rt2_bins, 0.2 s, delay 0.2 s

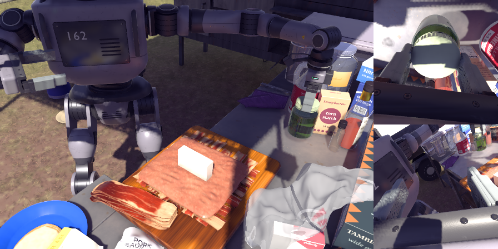R 388 -59 343, -41 91 -7, 89 38 -25, 94. L 365 673 164, -1 1 -100, -84 53 1, 70. Camera 1123 178 678, -80 11 -59, 13 99 0

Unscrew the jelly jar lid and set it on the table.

0 127 132 124 128 126 125 0 128 123 130 128 128 123 91
